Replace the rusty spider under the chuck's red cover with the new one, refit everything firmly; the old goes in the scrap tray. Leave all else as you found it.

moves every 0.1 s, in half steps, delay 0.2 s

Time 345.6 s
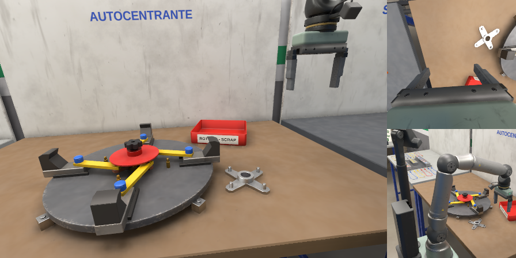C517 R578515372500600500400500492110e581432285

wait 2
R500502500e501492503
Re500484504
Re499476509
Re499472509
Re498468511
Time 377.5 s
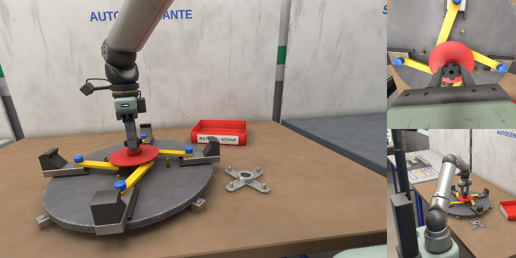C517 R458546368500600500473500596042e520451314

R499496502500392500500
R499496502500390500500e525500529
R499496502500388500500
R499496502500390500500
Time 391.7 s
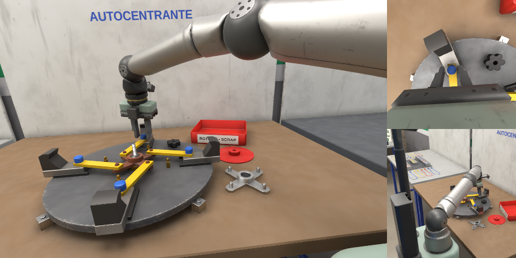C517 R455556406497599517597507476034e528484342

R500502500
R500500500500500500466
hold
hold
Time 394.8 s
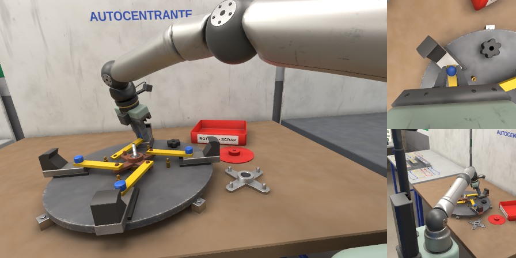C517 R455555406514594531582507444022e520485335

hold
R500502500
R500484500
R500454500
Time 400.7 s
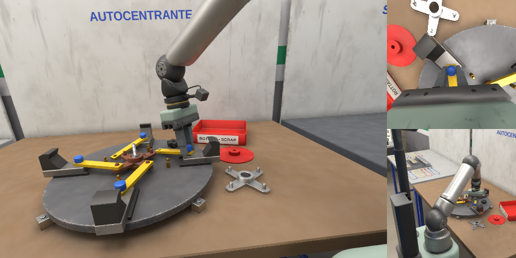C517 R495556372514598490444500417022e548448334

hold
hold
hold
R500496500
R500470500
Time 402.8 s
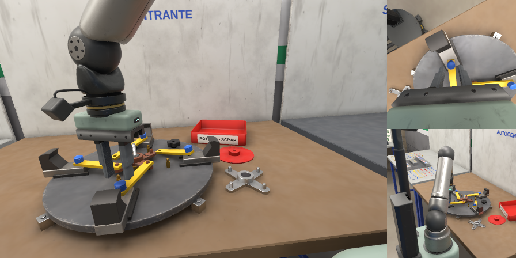C517 R462549332500600500403500525034e529436304

R502544501
R500540500
R500524500
R500512500
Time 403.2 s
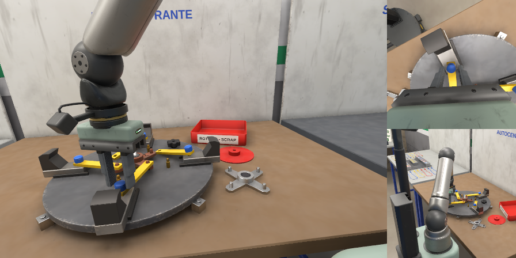C517 R462556332500600500403500525034e526439306

R500506500
hold
R500500500498500499466
hold
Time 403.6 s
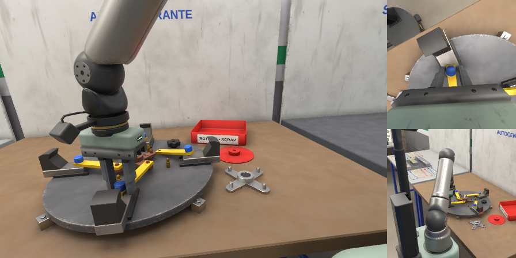C517 R462557332500600500403500525034e526440306

R500500500500500500500
hold
R499498502
R499492502
R497486501
R497482501
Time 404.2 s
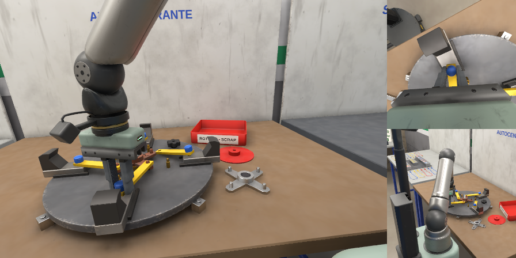C517 R462557332500600499403500525022e526440306

R500482500
R500488500
R500488500
R500492500
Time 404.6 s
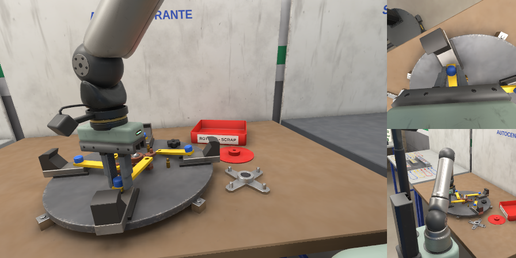C517 R462554332500600499403500525022e527438306

R500496500
hold
hold
R500498500502514501500
R502498501500528500500
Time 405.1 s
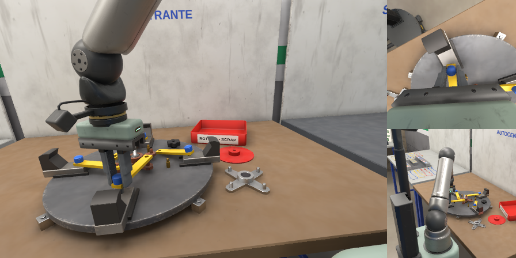C517 R462553332500600499403500525022e527438305

R500502500500530500500
R500506500497530501500
R500506500492528505500
R500508500489524507500
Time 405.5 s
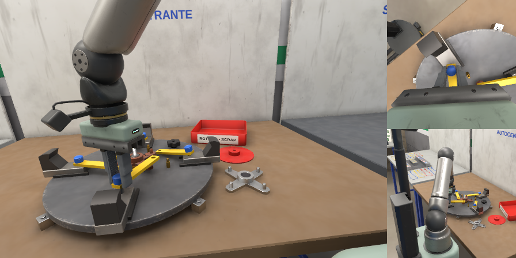C517 R462554332499600498411500545022e526438304

R500508500486514508500
R500508500487506511500
R500506500490502508500
R500502500492500505500
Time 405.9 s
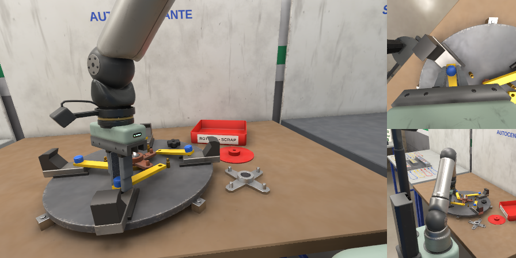C517 R462556332492599489417500556022e529439309

hold
hold
R498502499500502500512
hold
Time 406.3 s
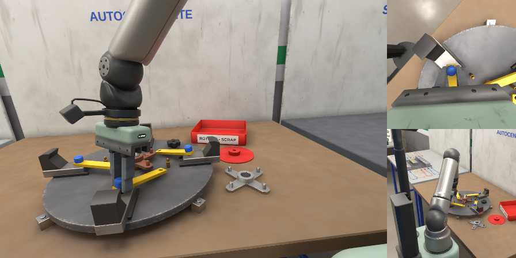C517 R462556332490598485417500556022e530439311

hold
hold
R502494501
R502468501
R495444504500504500500
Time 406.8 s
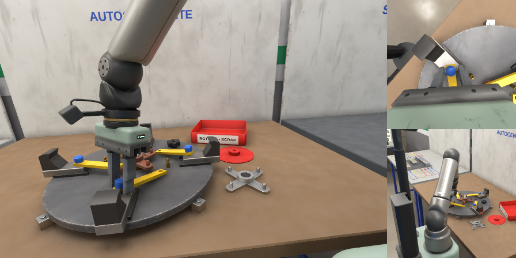C517 R462556332490598485418500557034e530439311

R469450523500524500500
R441474546501548498500
R424492559501562498500
R420500566501568498500e448552508
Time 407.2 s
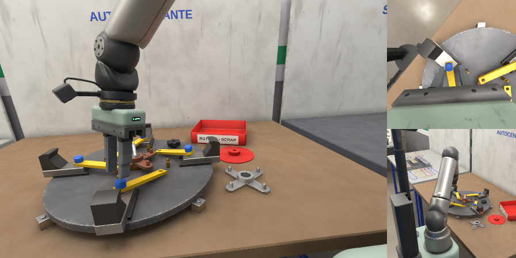C517 R457546336488598487426500567034e529438309

R418504570500572500500
R418506570500572500500
R417504567501572498500
R419506568503570499500
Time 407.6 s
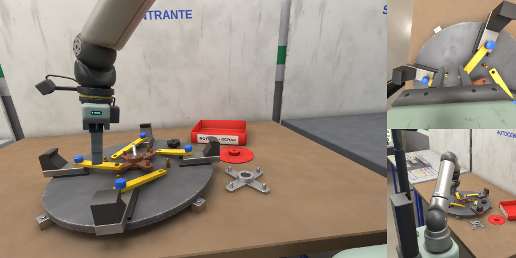C517 R440546350484599494470501595034e517452310

R431510559503558499500
R449512542500544500500
R472508523502526501500
hold
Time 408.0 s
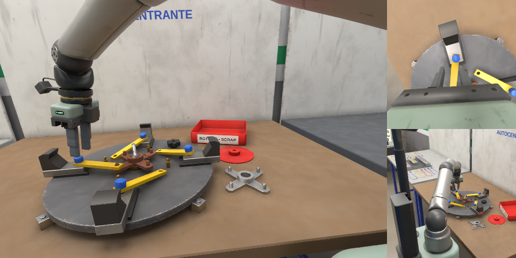C517 R422548364485599503521501598034e505474313

hold
hold
R500524500
R500544500
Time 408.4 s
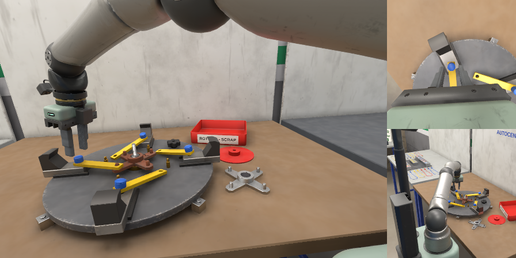C517 R421548365485599504525500597034e504476313

R500542500
R500526500
R500514500
hold
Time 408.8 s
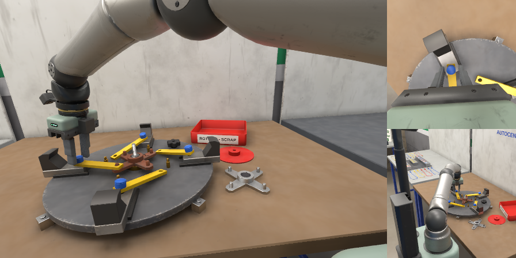C517 R421556365485599504525500597034e503479313

R500500500
R500500500500500500466
R500500500
hold
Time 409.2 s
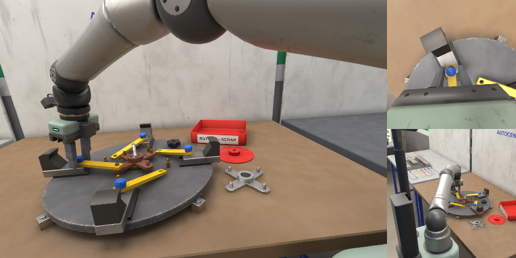C517 R421557365485599504525500597034e503479313

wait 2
R500492500
R500486500
R500480500
R499476502
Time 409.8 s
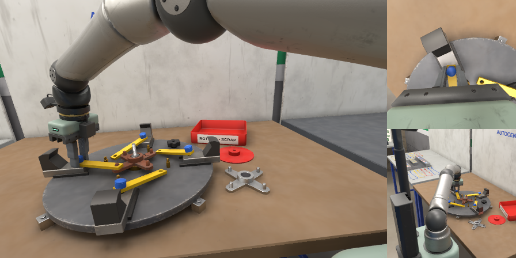C517 R421557365485599504525500597022e503479313

R499472502
R503486499
R503498499498500499500
hold
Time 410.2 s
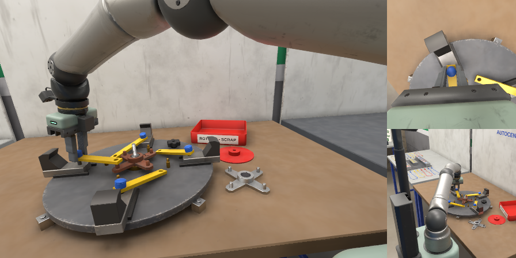C517 R421553365484599504525500597022e504477313

R500500500
hold
hold
R500500500500514500500
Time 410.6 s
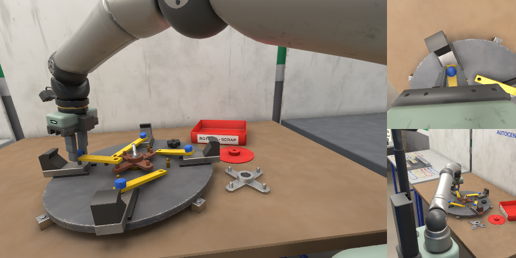C517 R421553365485599504525500597022e504478313

R500500500500528500500
R501502498502530501500
R501504498502530504500
R501506498503528507500e493478473
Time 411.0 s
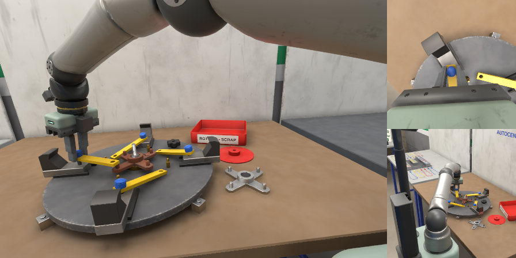C517 R421553365485599507540500592022e503476311

R500508500505522510500e488476458
R500506500508514514500e493468458
R500502500511508513500
R500502500508504510500e500478477
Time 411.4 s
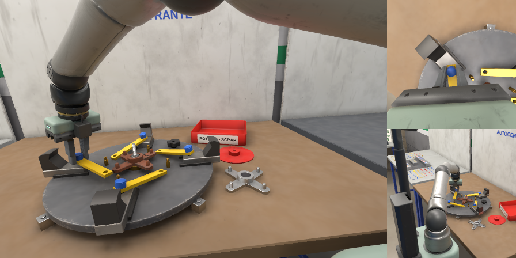C517 R421555365478597514555501583022e502470304

R500504500505500508500
hold
hold
hold
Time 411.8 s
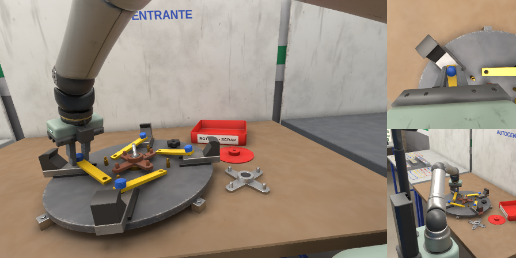C517 R421556365472594518556500583022e502466301

R499500502500500500512
hold
hold
hold
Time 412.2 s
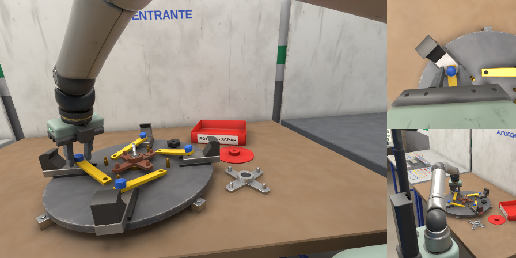C517 R421556365472594518556500583034e502467301

R501484498
R500454500
R500438500
R500442500
R514458499498488496522
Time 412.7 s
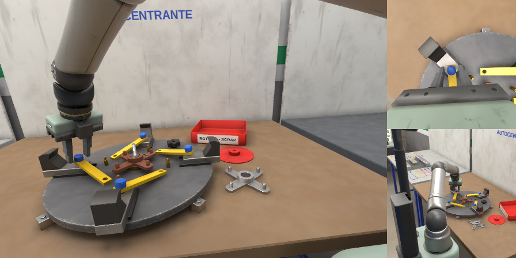C517 R421549365472594518556500583034e503463300

R539474501496466491500
R562490505495450485500
R571504503493440481500
R572512504494438480500
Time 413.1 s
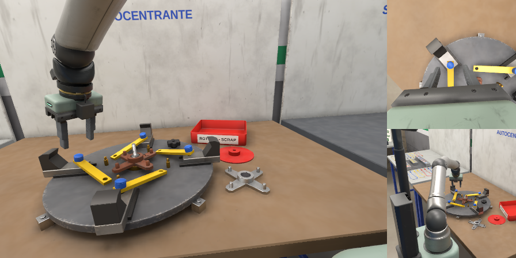C517 R427541366474596512541499591056e509457303

R576512506496436479500
R577512507500436481500
R575512508503438480500
R568510508504444482500
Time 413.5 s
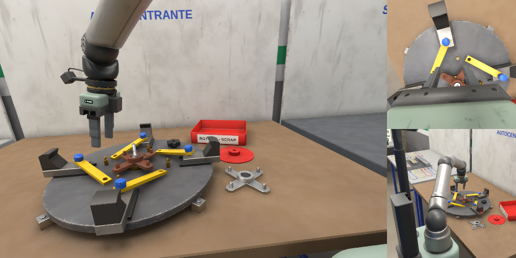C517 R444543367487599499494500600056e515454310

R556508508504454486500
R538504507503470490500
R516502500500486496500
hold
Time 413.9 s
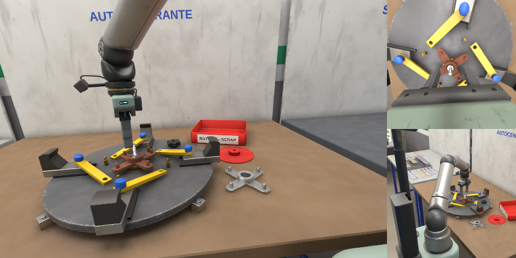C517 R457545369499600499456500590056e518451311

hold
hold
R500536500
R500568500
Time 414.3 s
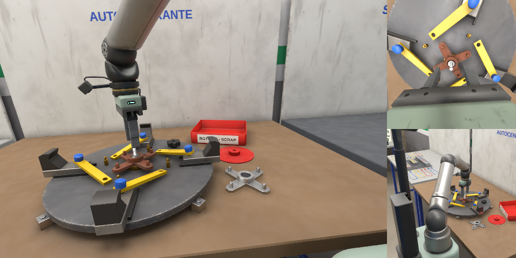C517 R458545368500600499453500588056e518451311

R499560502500502500500
R499530502
R500512500
hold
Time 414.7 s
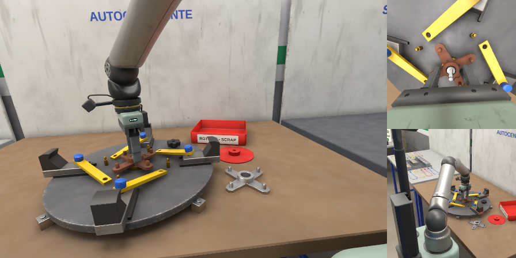C517 R458557369500600499454501589056e516456313

hold
R500500500500500500460
R500500500501500498460
R499500502503500499462
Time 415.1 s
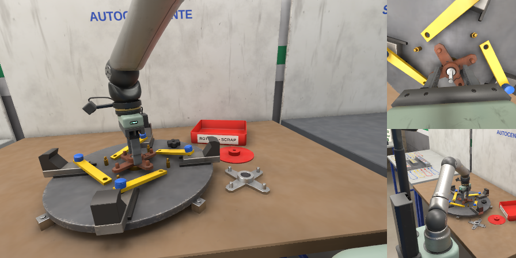C517 R458557368500600499454501589038e515456313

hold
R500500500500500500500
R500492500
R500482500
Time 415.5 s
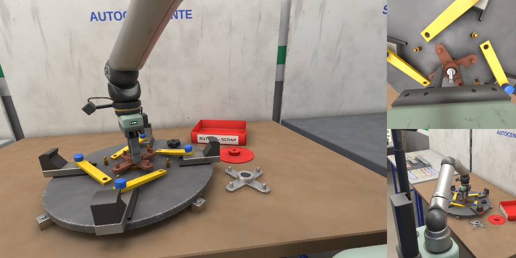C517 R458557368500600500454500589039e515456313

R500464500
R500448500
R500428500
R504422505500498500500
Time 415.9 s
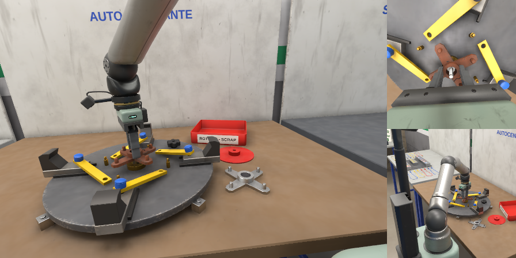C517 R458549369500600500454500589039e517453312

R527446528500486500500
R555478557500474500500
R573500572499468502500
R576510575500466500500
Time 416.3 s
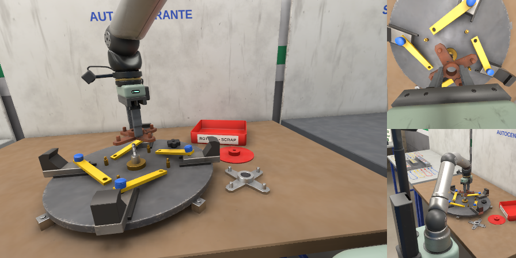C517 R467539377500600500442500582039e522448313

R578516576500464500500
R575516576500464500500
R579516578500466500500
R577514577500464500500
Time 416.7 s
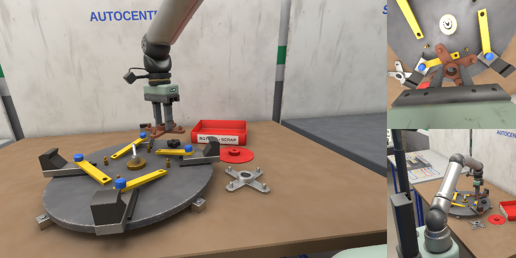C517 R484543394500600500422500563039e531449324

R577514577500464500500
R578514576500464500500
R578514576500464500500
R577516577502464501500
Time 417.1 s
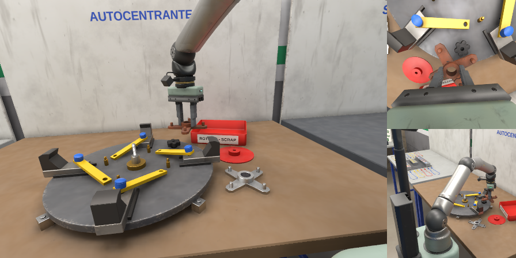C517 R499546409500600499409500542039e540455335

R577516577503464499500
R575514576501464498500
R575514576500466500500
R576516575500466500500
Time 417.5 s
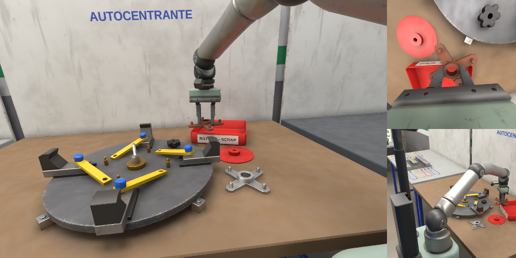C517 R516550426500600500401500515039e549465346

R565512566500470500500
R550510552500476500500
R527506528502486501500
hold
